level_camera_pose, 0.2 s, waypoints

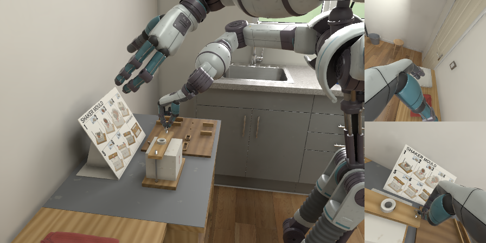R -60 601 1321, -10 99 4, -93 -11 35, 0, tips 21 50 152, 25 67 154, 9 56 79. L -115 180 718, -76 63 20, 0 -30 96, 119, tips 21 14 152, 30 -130 154, 6 -130 154. Base. Camera 787, 0 41 91, 100 -1 0
R485650580490599504407489535000t500500500i500500500m500500500 L471545429424563520500470596119t500500500i500500500m500500500 B500500500

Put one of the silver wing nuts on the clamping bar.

R485651580t510536482i508465481m500499501
